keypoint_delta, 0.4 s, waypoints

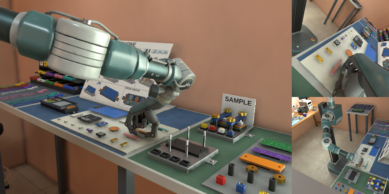R -8 323 783, 1 100 0, -87 1 50, 11, tips 18 28 107, 18 64 108, 6 44 68, -10 40 60, -21 40 55. Base. Camera 332, 0 25 97, 100 -1 0

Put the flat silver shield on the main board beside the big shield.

R501484499488500508508500496t500505497i501493497m500500496r500501497l500500498 B500500500
